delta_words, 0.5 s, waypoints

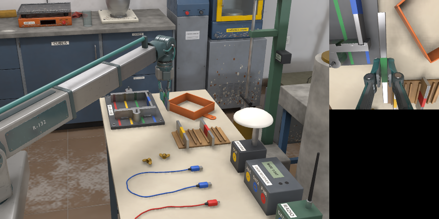R 1 694 1610, 0 100 0, 98 0 20, 10. Base. Camera 804, 0 43 90, 100 0 0

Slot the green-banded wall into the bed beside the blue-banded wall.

R left 113 down 2 away 81 ccw 1 close 10 B500500500
